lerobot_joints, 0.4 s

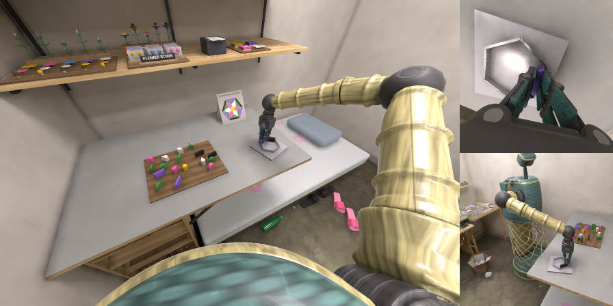R joints 114 42 43 86 -68 -64 -91, 836 -361 54, 0 -1 -100, 84 54 -1, 13. Torso joints 581. Base. Head -10 44. Camera 131 -16 653, 71 -13 -70, -18 -98 0
{"j1.pos": 114.3, "j2.pos": 42.4, "j3.pos": 43.5, "j4.pos": 86.1, "j5.pos": -68.4, "j6.pos": -63.7, "j7.pos": -91.2, "grip.pos": 12, "t1.pos": 581.0, "forward.pos": 0.0, "left.pos": 0.0, "turn_left.pos": 0.0, "pan.pos": -10.3, "tilt.pos": 44.1}

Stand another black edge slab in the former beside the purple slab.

{"j1.pos": 116.1, "j2.pos": 41.1, "j3.pos": 44.4, "j4.pos": 88.1, "j5.pos": -67.8, "j6.pos": -64.4, "j7.pos": -87.7, "grip.pos": 17, "t1.pos": 581.7, "forward.pos": 0.0, "left.pos": 0.0, "turn_left.pos": 0.0, "pan.pos": -10.3, "tilt.pos": 44.1}
